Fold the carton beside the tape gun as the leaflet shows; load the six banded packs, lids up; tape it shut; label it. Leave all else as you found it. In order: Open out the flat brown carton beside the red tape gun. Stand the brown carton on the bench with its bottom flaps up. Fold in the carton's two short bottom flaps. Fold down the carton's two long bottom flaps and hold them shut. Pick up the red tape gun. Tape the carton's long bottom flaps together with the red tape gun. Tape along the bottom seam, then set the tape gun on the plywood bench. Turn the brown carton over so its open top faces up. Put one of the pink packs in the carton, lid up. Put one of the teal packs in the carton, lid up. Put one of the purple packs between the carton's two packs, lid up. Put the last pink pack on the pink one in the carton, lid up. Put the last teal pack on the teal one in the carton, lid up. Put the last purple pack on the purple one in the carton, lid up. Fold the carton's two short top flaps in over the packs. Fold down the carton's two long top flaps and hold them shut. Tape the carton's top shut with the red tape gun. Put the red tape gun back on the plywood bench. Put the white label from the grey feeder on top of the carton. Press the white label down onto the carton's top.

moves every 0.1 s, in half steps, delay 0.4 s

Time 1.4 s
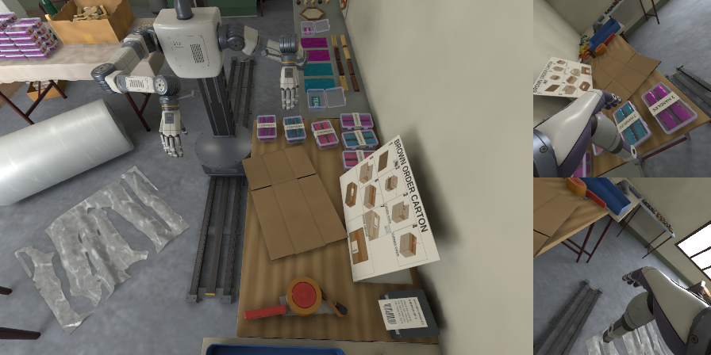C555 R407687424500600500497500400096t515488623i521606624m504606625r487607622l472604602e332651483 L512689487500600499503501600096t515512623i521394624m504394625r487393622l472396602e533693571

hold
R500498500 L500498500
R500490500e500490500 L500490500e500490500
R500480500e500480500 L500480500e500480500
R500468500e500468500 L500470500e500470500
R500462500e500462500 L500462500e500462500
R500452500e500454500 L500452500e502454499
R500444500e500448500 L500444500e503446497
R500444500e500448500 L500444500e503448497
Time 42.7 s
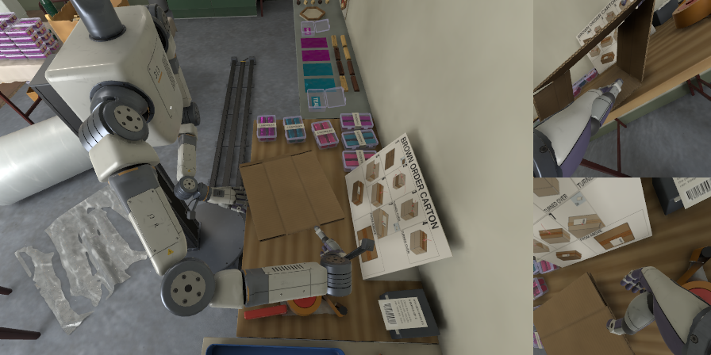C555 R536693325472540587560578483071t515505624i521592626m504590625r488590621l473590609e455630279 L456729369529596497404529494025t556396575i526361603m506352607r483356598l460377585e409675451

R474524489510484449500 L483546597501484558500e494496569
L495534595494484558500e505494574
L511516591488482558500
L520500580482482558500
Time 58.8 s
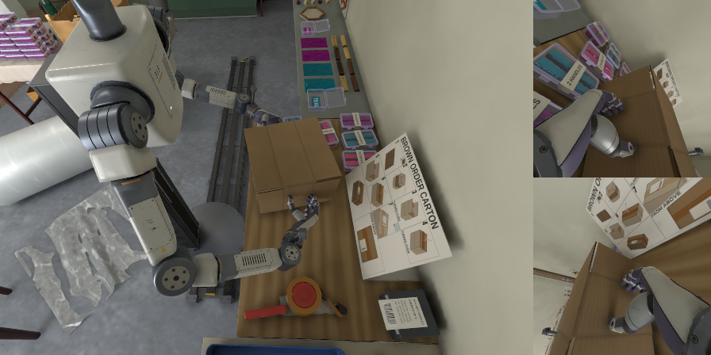C555 R521697363479500598592534520067t516508624i521592625m504588625r488590621l473590609e436656293 L501697445523501403409466478058t512489624i521418625m504413625r488410622l472408608e390665493

R497498505l500504499 L504498486m500497501
Lt505504500
R500500500500500500500 L500500500500500500500t505502500m501497501
Lt504500500
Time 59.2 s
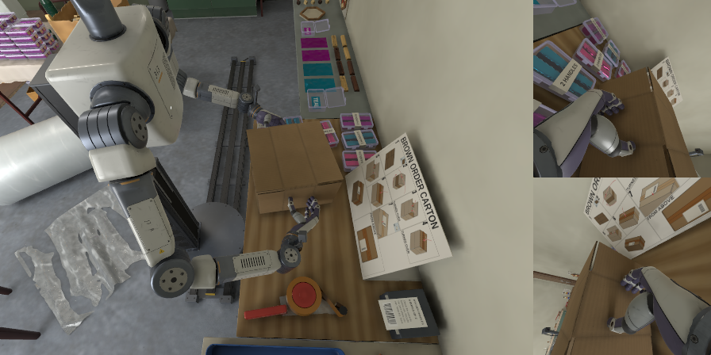C555 R521697360481500598592536517067t516507624i521591625m504587625r488585621l473586610e435655292 L504697442521501402409465480070t513496624i521411626m504411625r488410622l472408608e393665494

Lt501498500
Lt497496500
Lt497496500
Lm500501500
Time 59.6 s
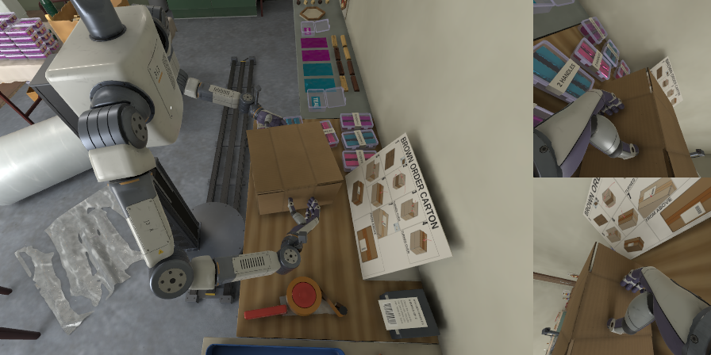C555 R521697360481500598591536517069t515506624i521590625m504589625r488590621l473592608e435655292 L504697442521502402409464480076t518501624i521411626m504409626r488410622l472408608e393665494

Lt499498500
Lt499498500m500502500
hold
Lm500503500
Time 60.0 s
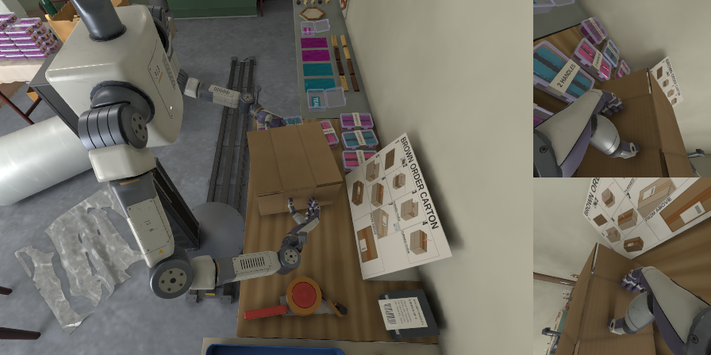C555 R521697360481500598592536517069t515506624i521590625m504589625r488590621l473592608e435655292 L505697442521502402409464480073t516497624i521411626m504408626r488410622l472408608e393665494

hold
R499500502 L499500498
R497500505 L501500496m500502500
R498500507 L500500494
R497500511 L502500491t500500501
R497496511 L501496489
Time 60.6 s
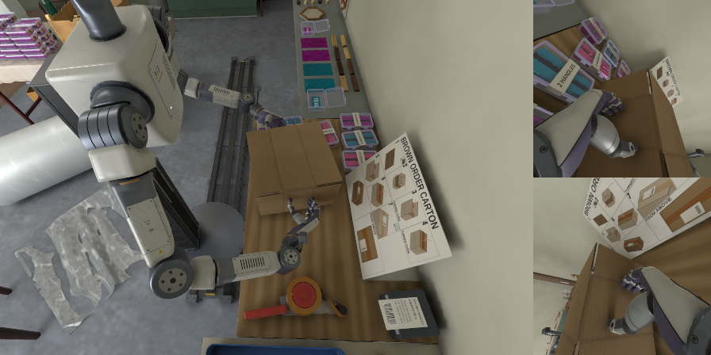C555 R521697360481500598592536517069t515505624i521590625m504589625r488590621l473592608e435655292 L505697442521502402409464479070t515496624i521411626m504410625r488410622l472408608e393665494

R497490511 L501490489
R497488509502500501500 L500482487501500502500m500501500
R497494509503500503500 L500478487503500503500t502498500
R497498505503502503500 L504478486503500503500
R499496502503502503500 L509484483t503497500m500500501
R499496496501504504500 L515488479501502502500m500499501
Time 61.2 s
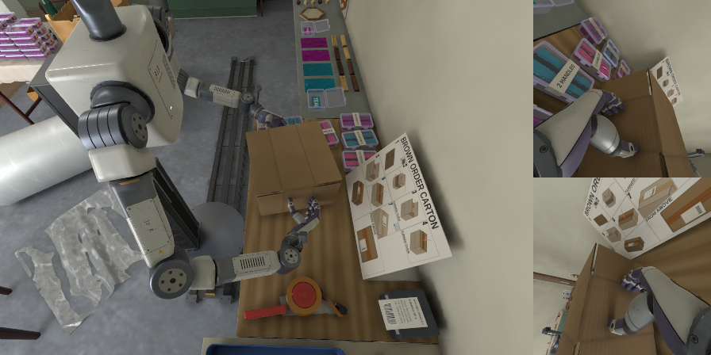C555 R521696360481500598592536517069t515505624i521589625m504589625r488590621l473592608e435655291 L505696442521502402409464480071t513497625i521411626m504412625r488410622l472408608e394665495

R500496492499506502500 L517492474499504502500t504496500
R500494487499506504500 L522492470499506504500
R502490485500506506500 L526490467498506507500t504497500
R501486483499506511500 L529486466498506509500t504497500
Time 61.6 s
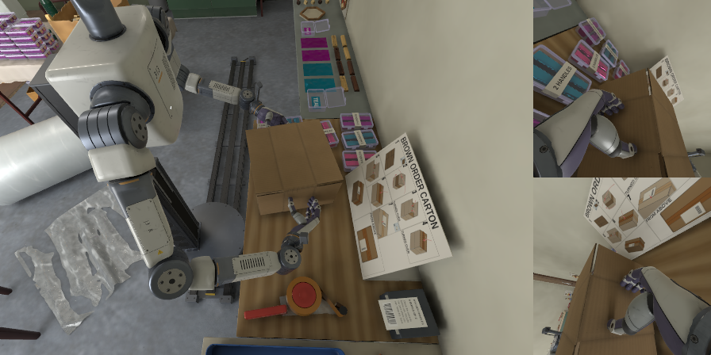C555 R521695359482497598591538518069t515505624i521590625m504589625r488590621l473592608e434654291 L506693441520504402409463480071t513497624i521411626m504412625r488410622l472408608e396663500

R501486483499508511500 L531484466497506511500m501501500
R502484480500508515500 L533480463498508515500t504497501
R504480480499508519500 L535474462498508520500t504497501
R504474480499508523500 L537470462499508523500
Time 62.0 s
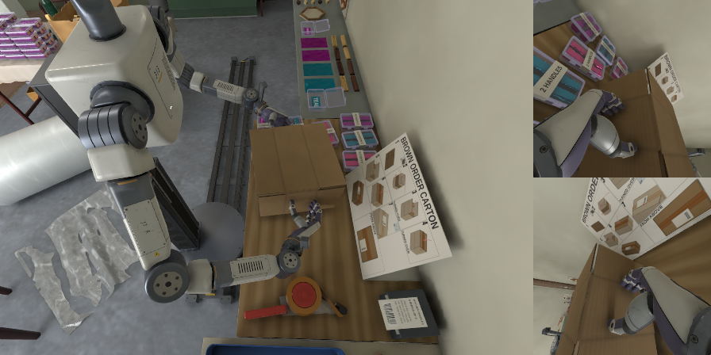C555 R522693355486497599590541514069t515505624i521590625m504589625r488590621l473592608e433652288 L510691437516505401410460483070t514496624i521411626m503410625r488410622l472408608e403662502

R506472479497508526500 L537470462498506528500t504497501
R505472482498508530500 L537468464499506532500e577472519
R507468483500506535500 L538464466500506535500
R507468488499506540500e526436461 L536464468501504539500
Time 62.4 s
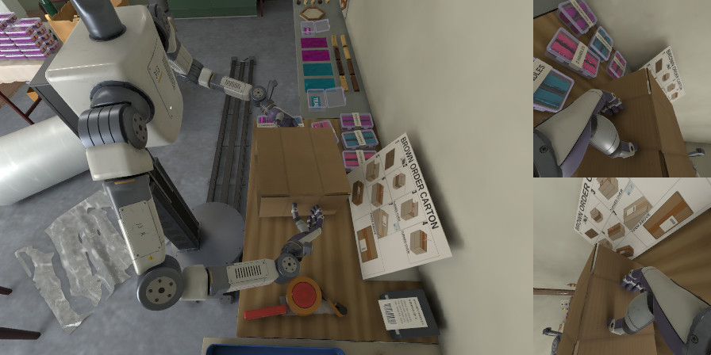C555 R524690349492497600586551509069t515505624i521590625m504589625r488590621l473592608e432647282 L516687432510505401414451489070t515496624i521411626m504410625r488410622l472408608e414659506

R509468489499506540500 L534468469502504541500
R506474492499504540500 L529472472502502541500
R505478496500504542500 L526474475502502541500
R504482501500502542500 L520480482503500543500
